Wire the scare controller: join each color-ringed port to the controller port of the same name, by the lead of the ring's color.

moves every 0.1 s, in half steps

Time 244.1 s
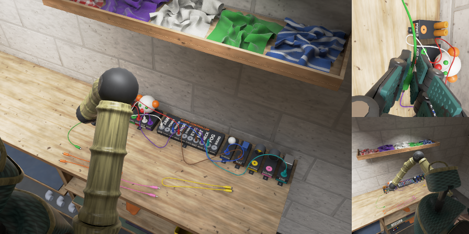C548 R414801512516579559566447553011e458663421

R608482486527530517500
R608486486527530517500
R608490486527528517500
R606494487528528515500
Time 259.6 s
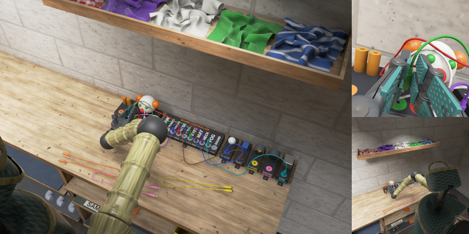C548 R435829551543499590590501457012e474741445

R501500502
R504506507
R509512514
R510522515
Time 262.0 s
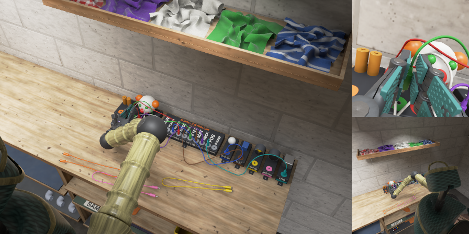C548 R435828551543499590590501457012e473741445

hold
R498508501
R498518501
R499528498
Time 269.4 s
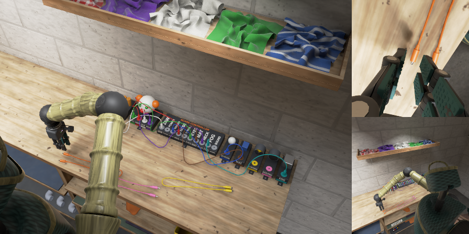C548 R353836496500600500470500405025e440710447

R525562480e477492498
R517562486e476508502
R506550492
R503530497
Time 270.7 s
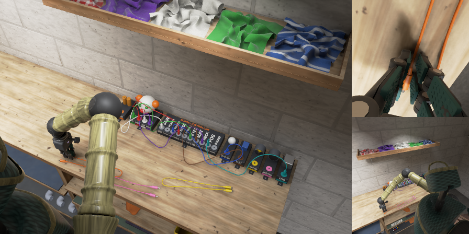C548 R357850493500600500469500405012e434712447

R498490501
R498476501
R502454499500496500500
R505434496499490496500
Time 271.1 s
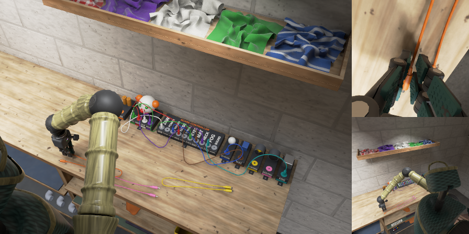C548 R358843493501600501471501404012e435708446

R509412498501482489500
R513402497503474485500
R513398497502470483500
R515398496500468482500
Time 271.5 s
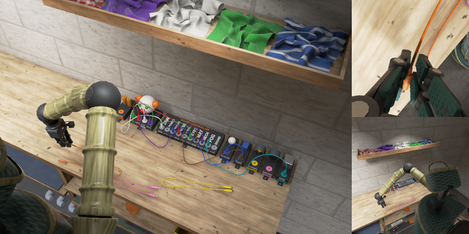C548 R360822492511599504491505400012e436694441

R515398496503466482500
R516398497503466482500
R516398494503468482500
R517398496503468482500
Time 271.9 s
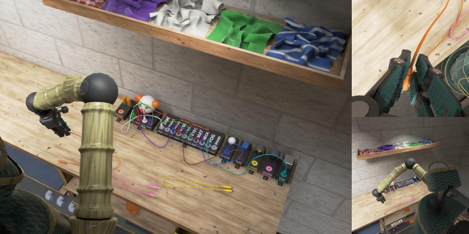C548 R364799491522597511517507402012e437679434

R517398496503466482500
R517398496505464481500
R520400496505464481500
R521398493505466481500
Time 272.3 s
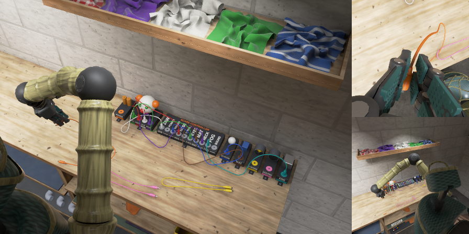C548 R368777491531593522544506411012e439664424

R522400495505466481500
R522400495505464481500
R522400495505464481500
R523400494503464482500
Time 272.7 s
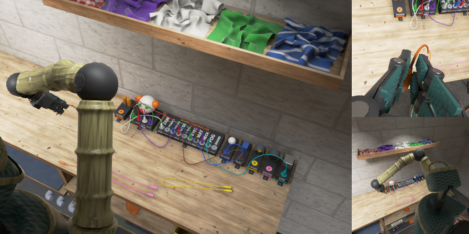C548 R373754490536587535568501427012e443652413

R526400494503464482500
R527400496505464481500
R526400494506464482500
R526402491506464482500
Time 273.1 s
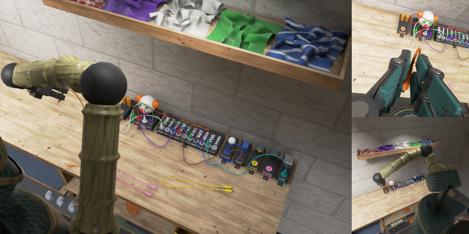C548 R379733488535580548585493448012e451642402

R528400493506464479500
R531402493506464479500
R533402493505466481500
R535404492505466481500
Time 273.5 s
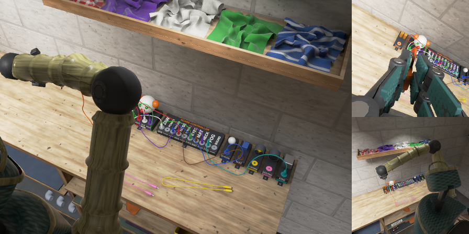C548 R387708487531572562595480476012e465634386

R536404491506466479500
R538404489506466479500
R541406490505468478500
R545410489507470476500
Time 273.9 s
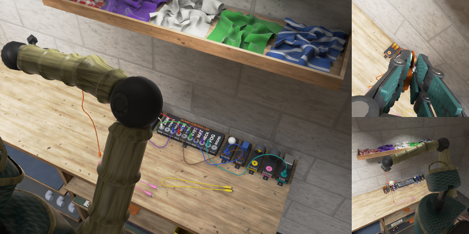C548 R395690485526566571594466496012e475632377

R542422488508474481500
R536436491506480485500
R526456494505486488500
R516474497504492492500
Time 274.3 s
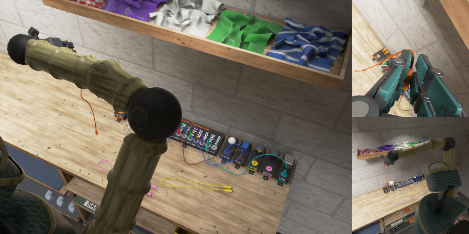C548 R402678483522560577590456508012e485632368

R506488498
hold
hold
hold
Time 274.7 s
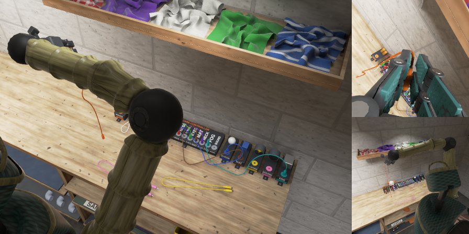C548 R403677483523559577589456508012e486632367

hold
R498500501
hold
hold
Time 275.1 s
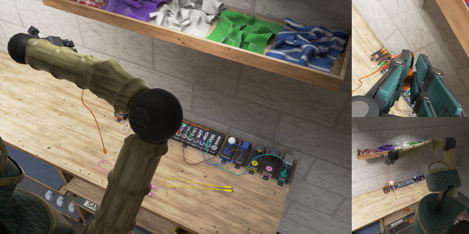C548 R403677483523560577589456508012e486632367

hold
hold
hold
hold
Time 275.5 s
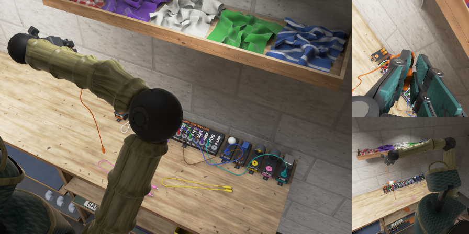C548 R403677483523560577589456508012e486632367

hold
R494512502502498499500
R491526505502498496500
R485548510503496495500
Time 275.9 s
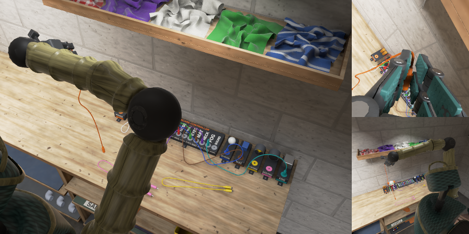C548 R402681484523558578588454509012e485632368

R478568518503494495500
R479586525506496495500
R481596531506496495500
R484600537506496495500
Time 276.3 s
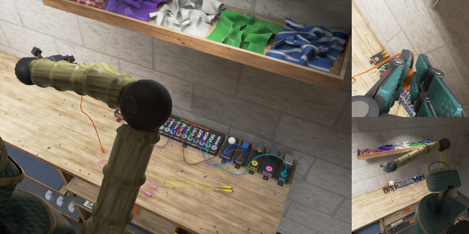C548 R397700489522554581586450509012e480634376

R490598542507498496500
R497598547507500499500
R501596548507500499500
R505594550508500501500
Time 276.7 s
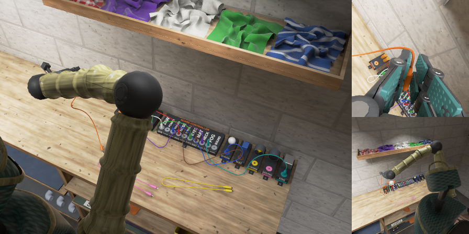C548 R397724501523549584586449506012e473641393

R508594553510502502500
R509592555508504504500
R510590556509504505500
R513590557509504505500
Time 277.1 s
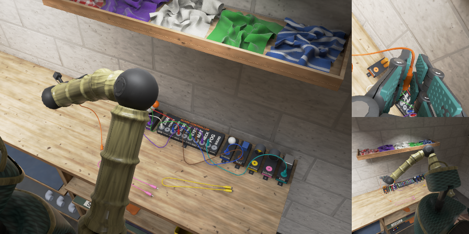C548 R399742512524544586587451501012e471650405

R516590557512504505500
R517588558512504505500
R517588558512506508500
R518586560513506510500
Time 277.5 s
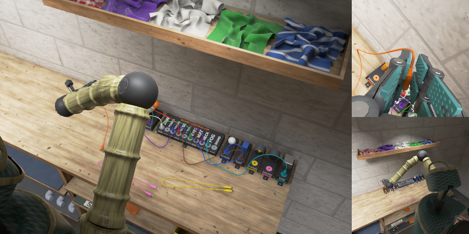C548 R402762525525538589590456494012e469665420

R521586560515506509500
R524586561516508510500
R521586560517508512500
R524584561520508512500
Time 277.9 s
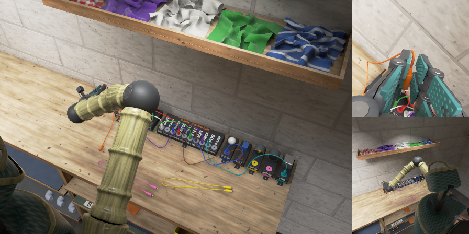C548 R407781538527529592592465484012e469685433

R525584562520510512500
R527584561521510513500e490604545
R526586559526510515500e486608540
R526584559530514517500e484620537
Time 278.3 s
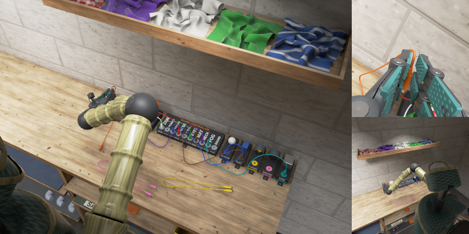C548 R412800552532517593594479471012e467708442

R527586558531516519500e478632533
R525588549532516517500e472628526
R521588537531516516500e464624519
R512580521519510510500
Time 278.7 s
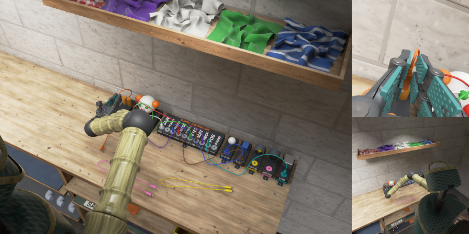C548 R416819562542501591591499458012e460736448

R505574506
R501550494501502502500
R498528488
R498510491
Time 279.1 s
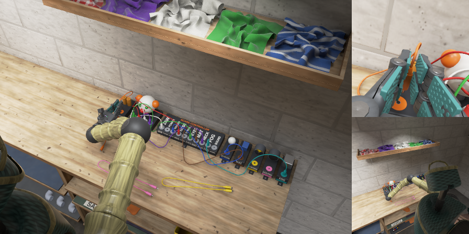C548 R416829560543500590590500457012e457747449

hold
hold
hold
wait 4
R501508502
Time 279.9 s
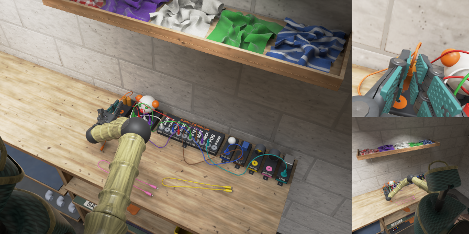C548 R416829560543500590590500457012e457747449

R501516504
R501526504
R500530503
R498524501
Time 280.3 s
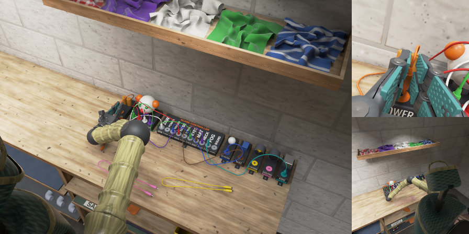C548 R416834561543500590590500457012e456752449

R499516498
R500518500
hold
hold
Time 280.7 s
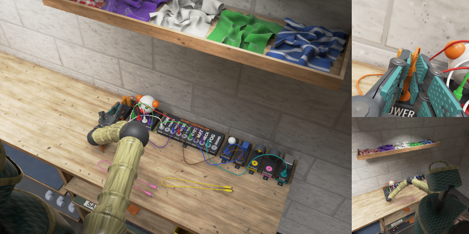C548 R416834561543498590590500457012e455753449

hold
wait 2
R500510500
R500502500
R500488500
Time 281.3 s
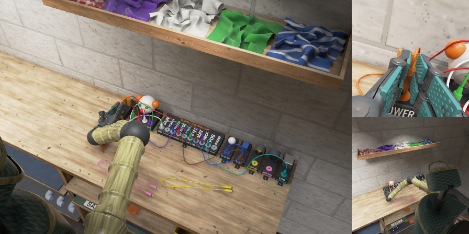C548 R416834561543500590590500457012e456752449

R499472498
R499468498
R500478500
R500492500
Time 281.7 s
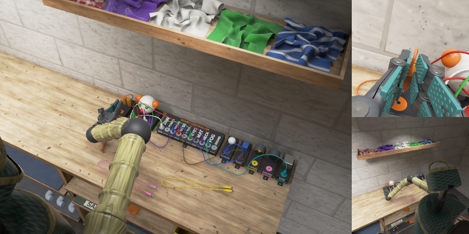C548 R416829561543500590590500457012e458748449

hold
hold
R498508501
R498518501
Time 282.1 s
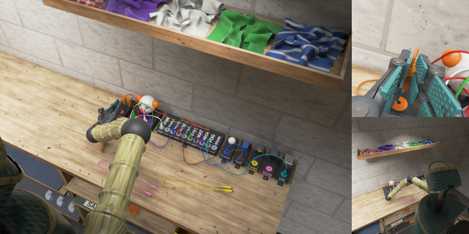C548 R416830561543500590590500457012e457748449

R498528501
R501530502
R500524500
R499518498
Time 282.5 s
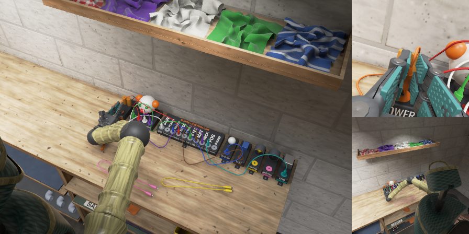C548 R416834562543499590590500457012e456753449

hold
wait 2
R500518500
hold
hold
